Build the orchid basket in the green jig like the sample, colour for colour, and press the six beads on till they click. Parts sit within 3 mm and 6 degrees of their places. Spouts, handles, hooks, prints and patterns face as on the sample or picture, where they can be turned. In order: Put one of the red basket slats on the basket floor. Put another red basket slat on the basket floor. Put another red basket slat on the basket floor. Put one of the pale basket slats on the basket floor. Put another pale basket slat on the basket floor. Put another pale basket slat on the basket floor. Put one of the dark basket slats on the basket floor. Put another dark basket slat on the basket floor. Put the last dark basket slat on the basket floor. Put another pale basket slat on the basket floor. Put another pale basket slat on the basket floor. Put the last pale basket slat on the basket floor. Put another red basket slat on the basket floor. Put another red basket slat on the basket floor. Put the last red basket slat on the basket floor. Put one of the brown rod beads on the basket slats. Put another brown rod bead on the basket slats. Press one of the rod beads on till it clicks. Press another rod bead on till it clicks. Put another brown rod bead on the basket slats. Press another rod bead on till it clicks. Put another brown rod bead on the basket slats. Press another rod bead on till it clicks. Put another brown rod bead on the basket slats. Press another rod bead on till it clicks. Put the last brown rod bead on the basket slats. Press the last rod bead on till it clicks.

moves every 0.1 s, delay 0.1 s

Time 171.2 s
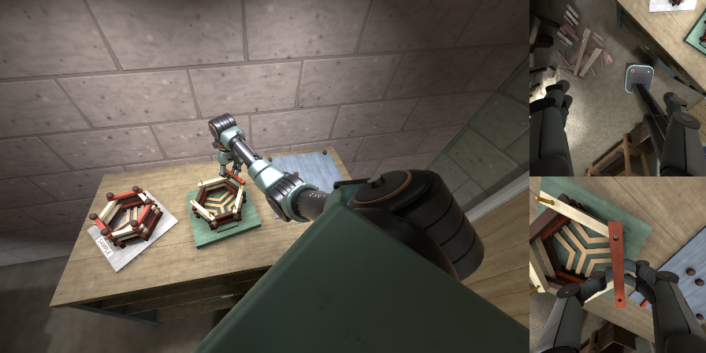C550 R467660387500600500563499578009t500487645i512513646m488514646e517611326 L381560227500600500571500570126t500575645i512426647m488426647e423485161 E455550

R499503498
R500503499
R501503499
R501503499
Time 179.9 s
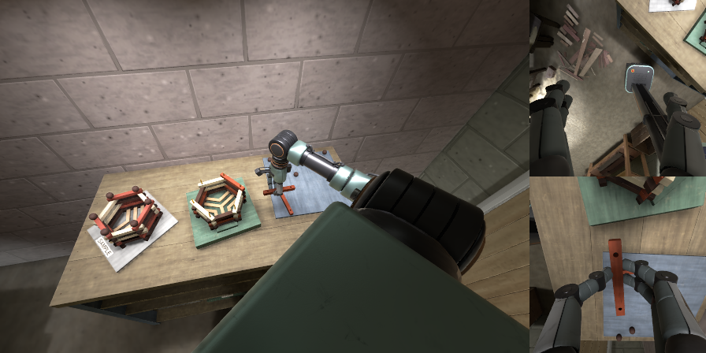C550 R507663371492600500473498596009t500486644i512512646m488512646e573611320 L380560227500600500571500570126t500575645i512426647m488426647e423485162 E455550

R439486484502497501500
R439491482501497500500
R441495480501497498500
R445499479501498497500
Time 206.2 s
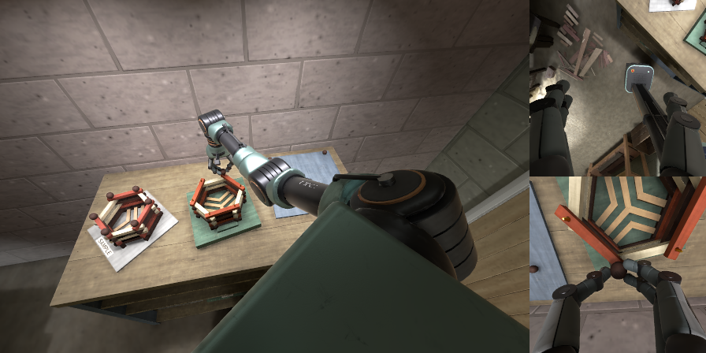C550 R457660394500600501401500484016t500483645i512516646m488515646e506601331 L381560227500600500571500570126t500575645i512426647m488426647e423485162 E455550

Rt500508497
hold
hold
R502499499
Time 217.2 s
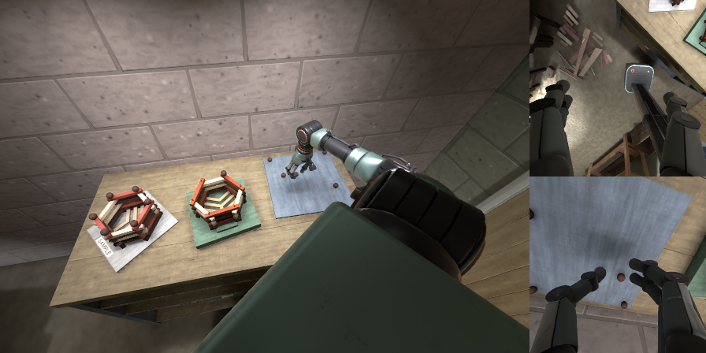C550 R540672400495600508413500451032t500475645i512524646m488524647e582597328 L380560227500600500571500571126t500575645i512426647m488426647e423485162 E455550

R559515503501493501500
R558517503502493501500
R554518502502494500500
R548519501501495500500
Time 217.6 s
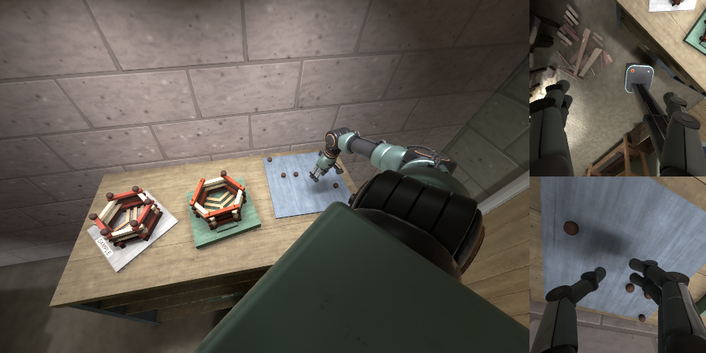C550 R566680402492599510418499442032t500475645i512524646m488524647e590589327 L380560227500600500571500571126t500575645i512426647m488426647e423485162 E455550

R538517501501497500500
R528515501501498500500
R518511500501498500500
R511506499
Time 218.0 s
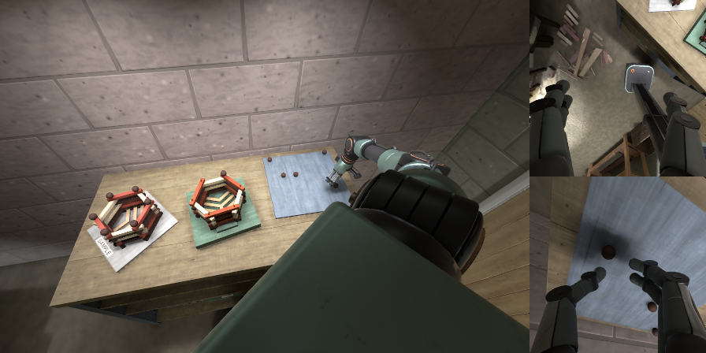C550 R583688403491599510422499438032t500475645i512524646m488524647e587592327 L380560227500600500571500570126t500575645i512426647m488426647e422485162 E455550

R506502499
hold
hold
hold
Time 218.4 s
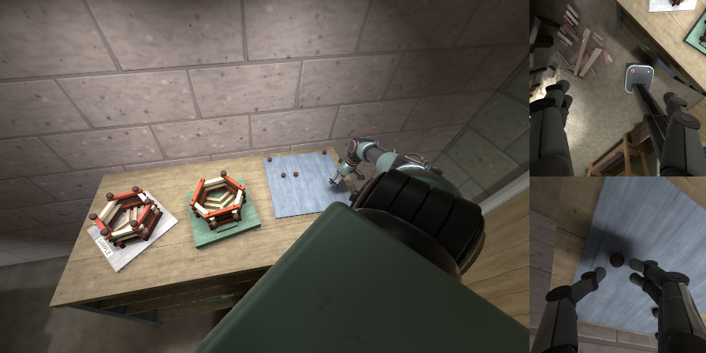C550 R586690403491599511422500437032t500475645i512524646m488524647e585594327 L380560227500600500571500570126t500575645i512426647m488426647e423485162 E455550

R500499499
R501501499
R501503499
R502506499
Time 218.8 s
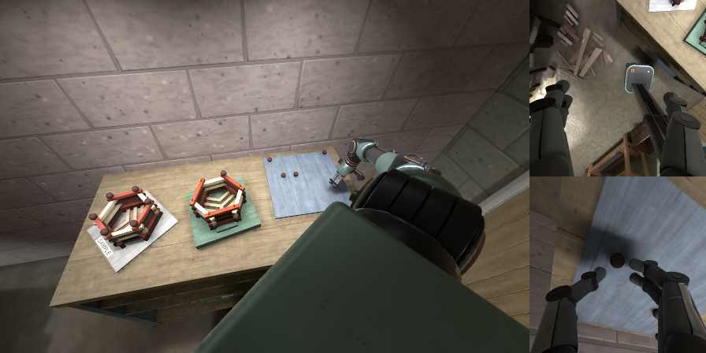C550 R587691404491599511422500437032t500475645i512524646m488524647e584595328 L380560227500600500571500570126t500575645i512426647m488426647e423485162 E455550

R502509499
R501510499t500502500i500499500m500498500
R500509499t500508498i500495499m500494499
R500508499t500505500i500496500m500495500
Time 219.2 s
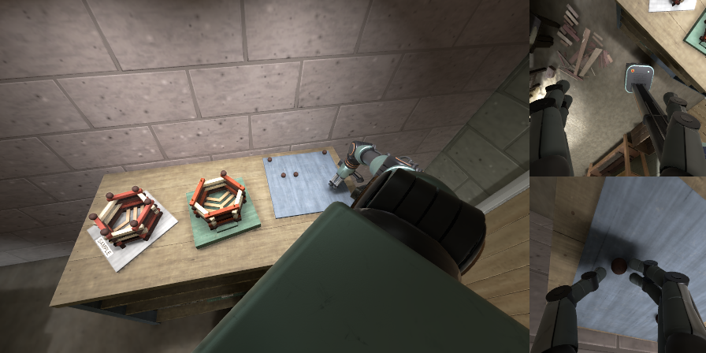C550 R587695404491599511422500437029t500477645i512523646m488523646e579598329 L380560227500600500571500570126t500575645i512426647m488426647e423485162 E455550

R500504499t500504500m500495500
R499502498t500503501i500497501m500496500
R500500498i500497500m500496500
Ri500496500
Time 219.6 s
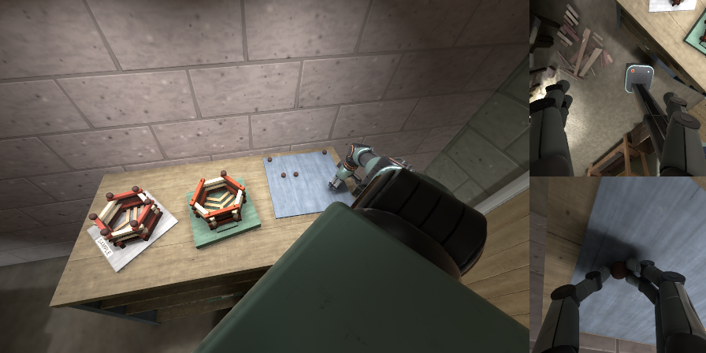C550 R587697403491599511422500437020t500481645i512519646m488518646e577599330 L380560227500600500571500570126t500575645i512426647m488426647e423485162 E455550

Rt500507497i500495498m500495498
Rt500515494i500490496m500489496
Rt500516493i500489496m500488496
Rt500514494m500490496
R500498499t500513495i500489496m500491497
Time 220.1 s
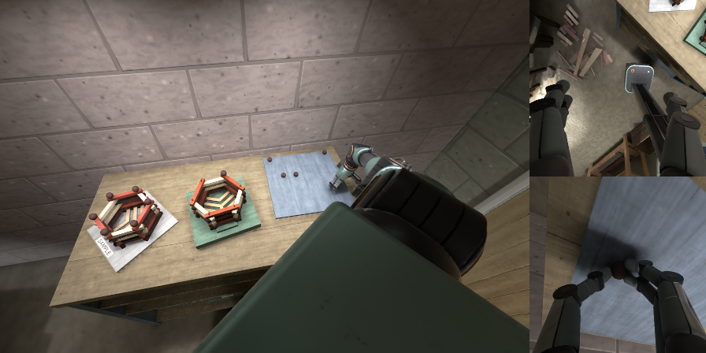C550 R587697403491599511422500437015t500484644i512517646m488515646e577599330 L380560227500600500571500570126t500575645i512426647m488426647e423485162 E455550

Rt500512495
R500498499t500511496i500490497m500492498
hold
Rt500510496m500493498
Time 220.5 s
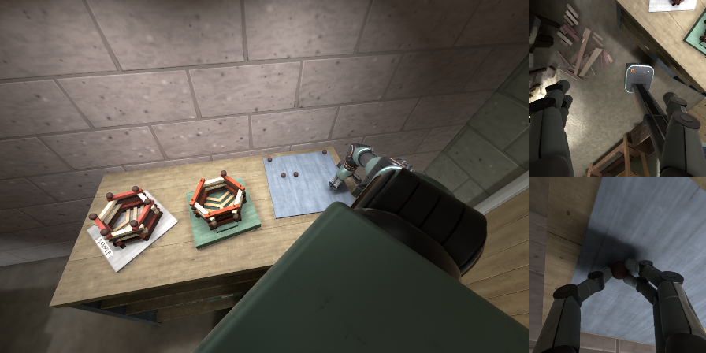C550 R587697404491599511422500437015t500484645i512518646m488515646e577598330 L380560227500600500571500570126t500575645i512426647m488426647e423485162 E455550

R500498499i500491497
R500494499t500509497m500494498
R500489499t500508497i500492498
R497483498m500495498
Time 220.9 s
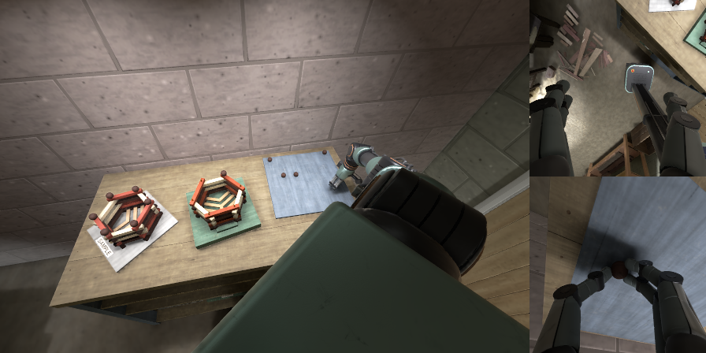C550 R587696404491599511422500437015t500484645i512518646m488515646e578598330 L380560227500600500571500570126t500575645i512426647m488426647e423485162 E455550

R492478498t500508497i500493498
R482477496t500507497
R471477495
R459477493t500506498m500496499
